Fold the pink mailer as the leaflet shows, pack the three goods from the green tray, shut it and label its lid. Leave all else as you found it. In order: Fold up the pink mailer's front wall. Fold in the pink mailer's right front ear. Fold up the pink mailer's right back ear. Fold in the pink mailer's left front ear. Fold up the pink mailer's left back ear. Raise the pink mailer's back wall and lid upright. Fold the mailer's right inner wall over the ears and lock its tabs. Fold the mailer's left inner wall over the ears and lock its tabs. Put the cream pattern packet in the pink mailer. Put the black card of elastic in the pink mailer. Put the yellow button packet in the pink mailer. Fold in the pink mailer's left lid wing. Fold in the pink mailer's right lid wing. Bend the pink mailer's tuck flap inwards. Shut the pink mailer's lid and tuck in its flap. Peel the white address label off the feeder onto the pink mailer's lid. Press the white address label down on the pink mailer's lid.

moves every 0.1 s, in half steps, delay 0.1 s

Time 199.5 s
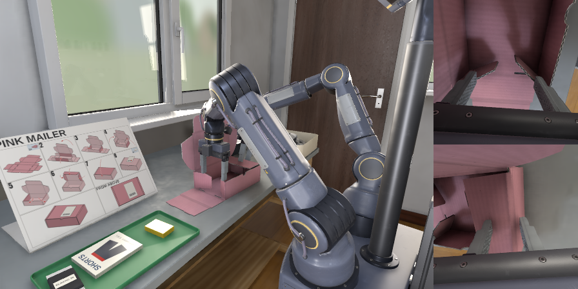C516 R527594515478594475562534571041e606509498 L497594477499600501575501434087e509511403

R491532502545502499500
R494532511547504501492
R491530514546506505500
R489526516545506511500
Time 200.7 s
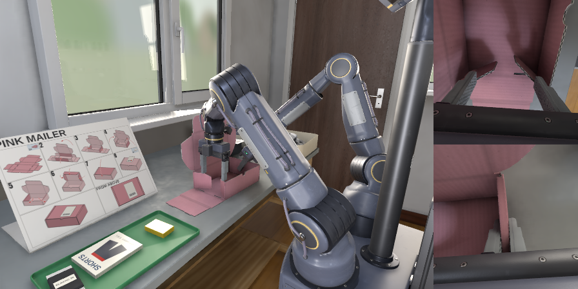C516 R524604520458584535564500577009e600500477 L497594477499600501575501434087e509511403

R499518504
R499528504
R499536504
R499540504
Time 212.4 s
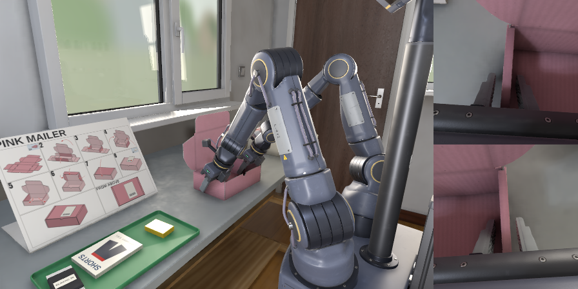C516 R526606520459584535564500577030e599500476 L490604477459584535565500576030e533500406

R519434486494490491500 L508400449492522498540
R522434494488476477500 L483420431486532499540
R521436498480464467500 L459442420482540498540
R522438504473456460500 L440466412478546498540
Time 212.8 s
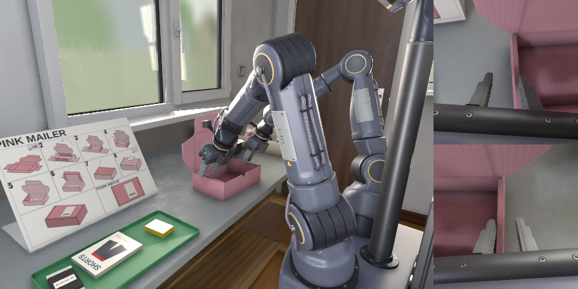C516 R530593518465590525554498584030e613498481 L489587465465587536577505564046e531497382

R520436510472452458516 L431480407478548498540
R521436518476450477500 L430496404478550498540
R523434527480448508500 L426508399478552498528
R518434532483448535500 L428514400478552498500
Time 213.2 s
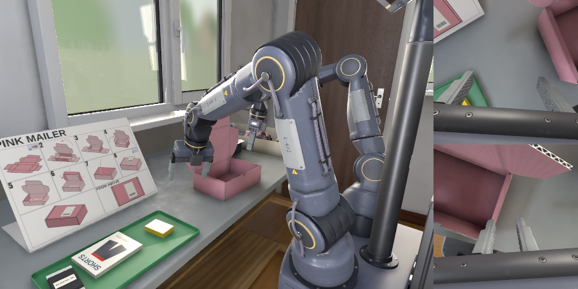C516 R534579520480598499522506597038e614502489 L475584446479593531594510532103e529498369

R510432533486448548500 L427514398476552497500
R496436532487450553500 L427516398476554497500
R483436531485450552500 L427516398478554500500
R472440529485450552500 L426516399478552500500
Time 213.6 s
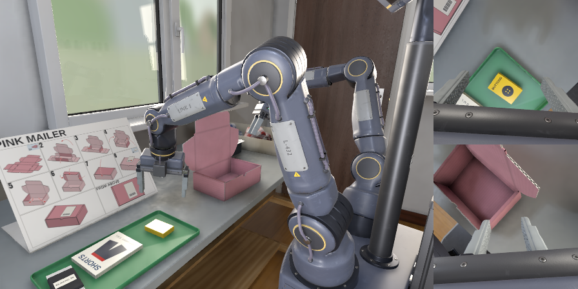C516 R535565527453585476481517597046e624503493 L459587424492597521599510493110e524500370

R462442525485450554500 L424516399476552499500
R458444524485450554500 L426522399476552497500
R456444524485450552500 L426528401478552498500
R461450521488454549500 L434532413482540498500
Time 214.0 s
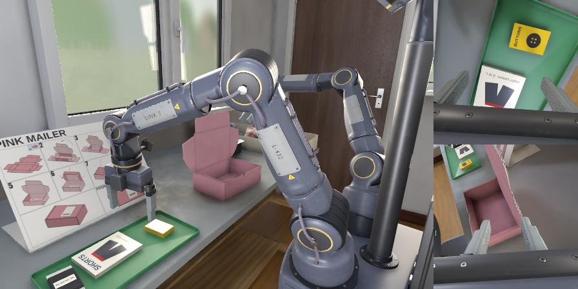C516 R527552533439560448442512581046e620512506 L443591403499600507590504456110e514504373

R468460516490462539500 L446532432490524500500
R480474508493474525500 L468524457496510501500
R492490500496490511500 L487510481
hold
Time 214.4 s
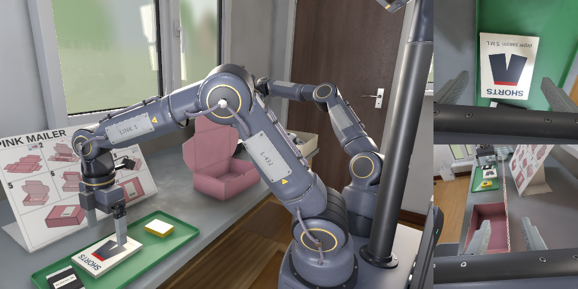C516 R521545537441541430423500564046e609527519 L433597391501600500582500442110e505510374

R502500498500500500500
hold
hold
R500500498
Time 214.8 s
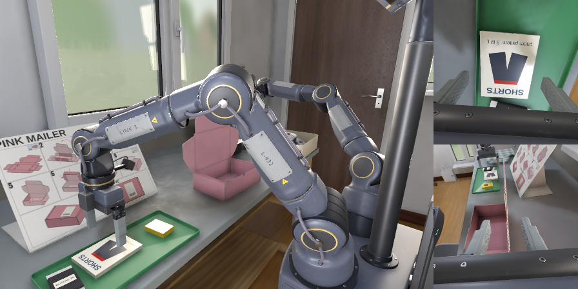C516 R521545537441541430423500564046e608528519 L433597391500600500582500442110e505510374

hold
L502502498
L509512496
L514524491
L519536486
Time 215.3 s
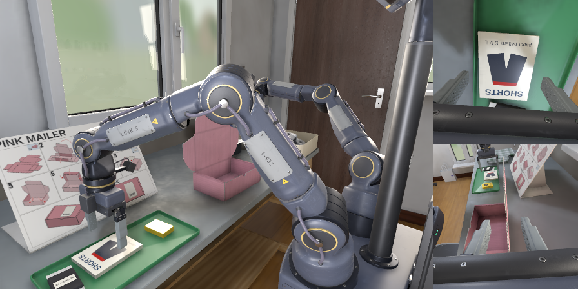C516 R521545537441541430423500564046e608528519 L434599390500600500582500442110e505510374

L519542486500498500500
L514536491
L509524496
L505512497
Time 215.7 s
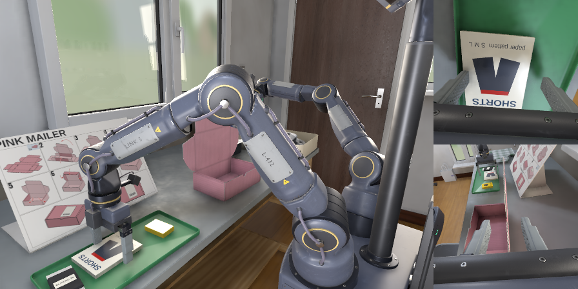C516 R521545537441541430423500564046e608528519 L437607388500600500582500443110e505511373

hold
L507502495
L512502490
L516502489
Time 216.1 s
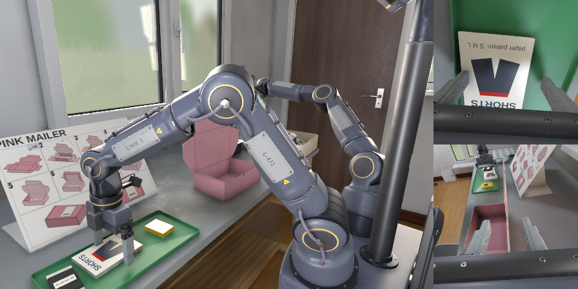C516 R521545537441541430423500564046e608528519 L438607388499600501582501443110e505510372

L514500491
L509494494
L500488500
L484488511
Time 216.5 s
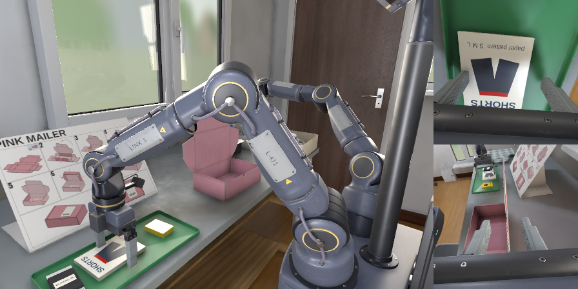C516 R521545537441541430423500564046e608528519 L440607386500600500582500443110e507509371

L476492518
L483496513
L495498505
L500506500
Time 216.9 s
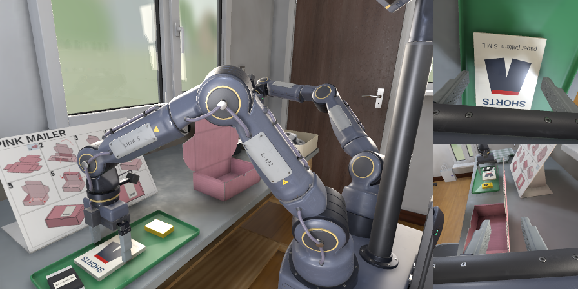C516 R521545537441541430423500564046e608528519 L436605389500600500582500443110e504511373

L500514500
L502518498
L502516498
hold
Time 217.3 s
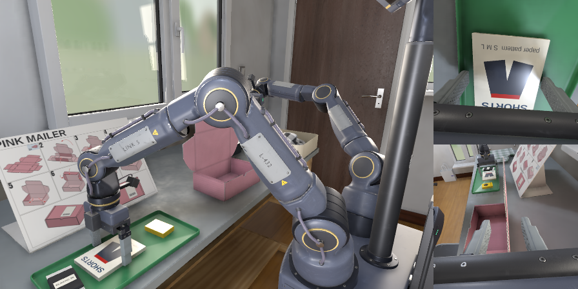C516 R521545537441541430423500564046e608528519 L436608389500600500582500443110e503512373

hold
L502498500500500500487
hold
hold
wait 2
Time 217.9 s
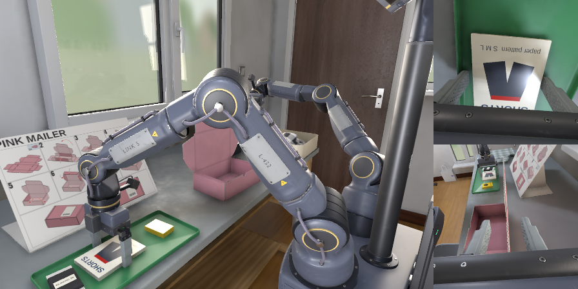C516 R521545537441541430423500564046e608528519 L436609389500600500582500443104e503512374

L502498498500500500496
hold
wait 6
L500498498
hold
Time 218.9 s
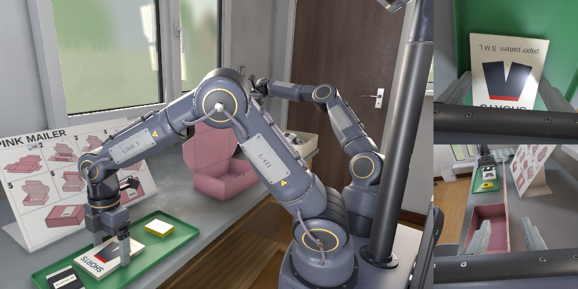C516 R521545537441541430423500564046e608528519 L436609389500600500582500443098e503512374

hold
L502494500
L502474500
L505450503500498502500
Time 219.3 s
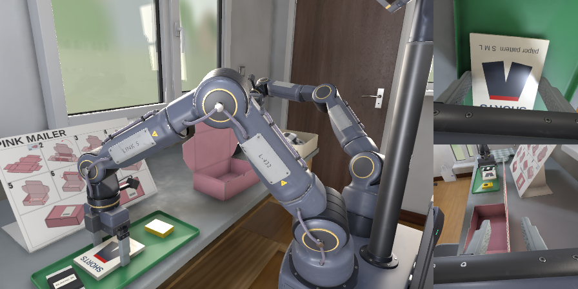C516 R521545537441541430423500564046e608528519 L436608389501600500582499443098e503512374

L522428525500490502500
L541420551500480500500
L558438577500462500500
L569462593500444500500
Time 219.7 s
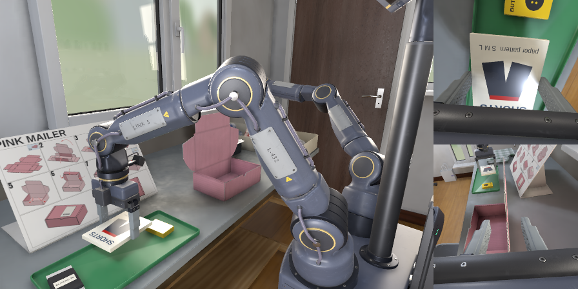C516 R521545537441541430423500564046e608528519 L441594396500600500588500452098e510507373

L574472601500436500500
L574474599500434500500
L576474601502434498500
L576474601502434498500
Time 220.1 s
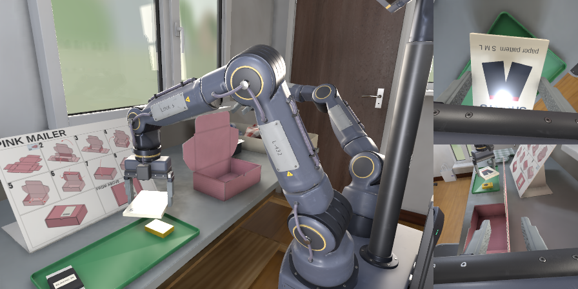C516 R521545537441541430423500564046e608528519 L457588418499600500600501496098e517502376

L577474601500432500500e519490537
L576478601500432500500
L574484601500434500500
L573492602500436498500
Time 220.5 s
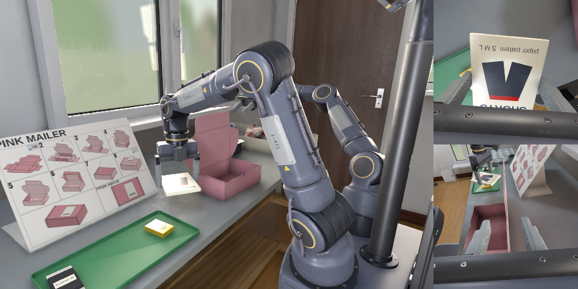C516 R521545537441541430423500564046e608528519 L472583439499600500590501544098e522500382

L575498605502440498500
L575500603502450500500
L575502603500470500500
L575502605
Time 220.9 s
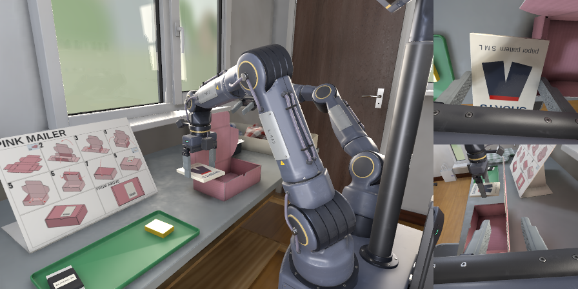C516 R521545537441541430423500564046e608528519 L488583462500600500566500575098e524500394

L575504605
L573504602502500500500
L575508603
L574514599
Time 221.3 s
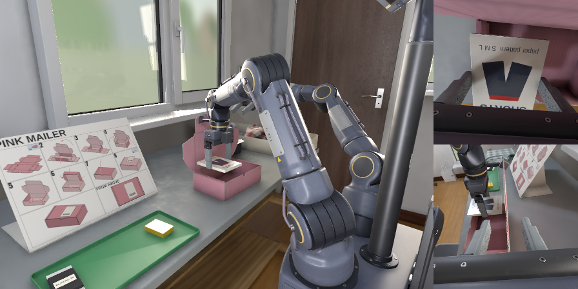C516 R521545537441541430423500564046e608528519 L504584484500600499565501576098e528504410

L562520578
L549524559
L527516530
hold
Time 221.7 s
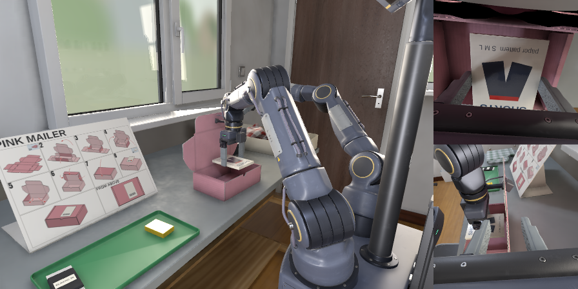C516 R521545537441541430423500564046e608528519 L516589500500600499565501576098e532510425

hold
hold
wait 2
L498498498
L497498495
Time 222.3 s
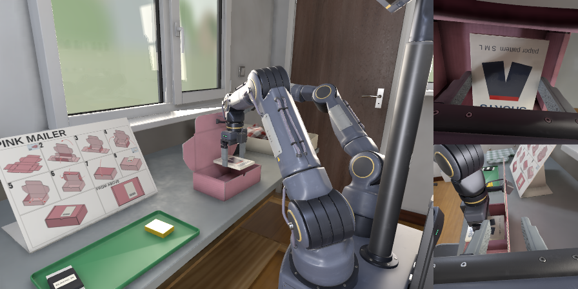C516 R521545537441541430423500564046e608528519 L516589500500600500565500576098e533511426

hold
hold
L500498498
hold
L500514498
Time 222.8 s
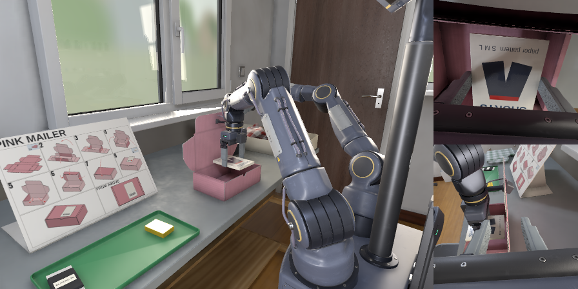C516 R521545537441541430423500564046e608528519 L516589500500600500565500576098e532510426

L500540498
L500566498
L500582498
L500574500
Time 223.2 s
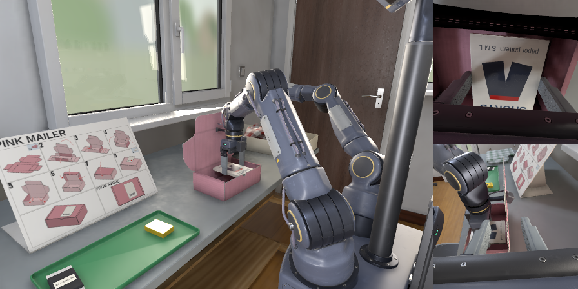C516 R521545537441541430423500564046e608528519 L516599500500600500565500576098e532512428

L500548498
L500522498
L498508498
L500504498500500500510
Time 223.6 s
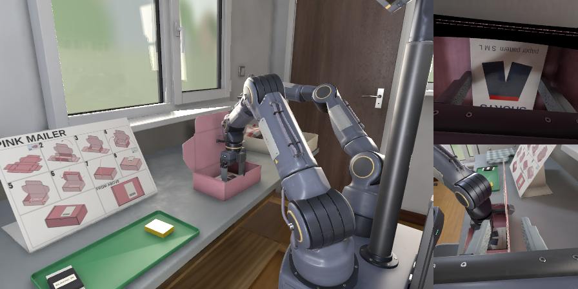C516 R521545537441541430423500564046e608528519 L516609501500600500565500576098e531515431

hold
hold
hold
hold
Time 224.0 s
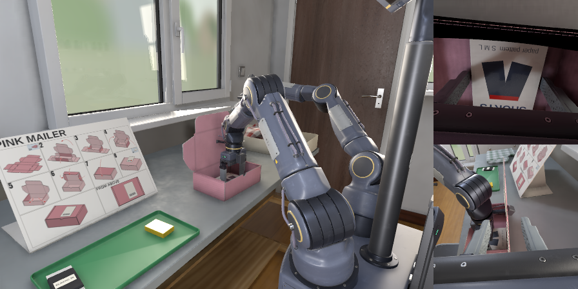C516 R521545537441541430423500564046e608528519 L516609501500600500565500576108e531516432

hold
L498468498
L499434496
L499402494
L495390487
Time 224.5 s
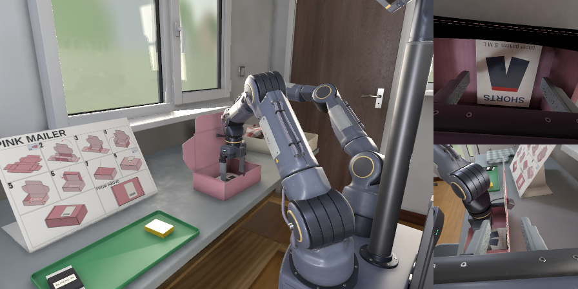C516 R521545537441541430423500564046e608528519 L516601500500600500565500576108e531514430

L472406456
L448442422500500500468
L435472399
L434488395
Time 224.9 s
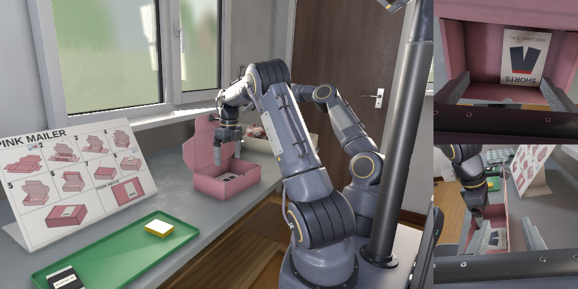C516 R521545537441541430423500564046e608528519 L508584489500600500565500576108e530507418

L430494392
L430494392
L430496392500502500500
L430498394
